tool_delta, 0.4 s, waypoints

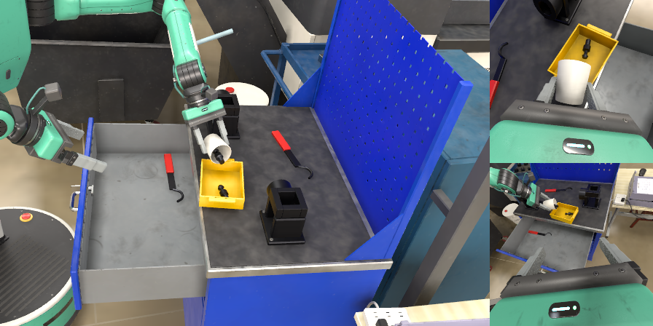R -235 661 818, 65 62 44, 57 -1 -82, 110. L 29 872 1155, 42 79 -44, -88 22 -43, 57. Camera 1809, 8 62 78, 99 -13 0

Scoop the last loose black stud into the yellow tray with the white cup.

R500500500500500500500 L506504513497475505490
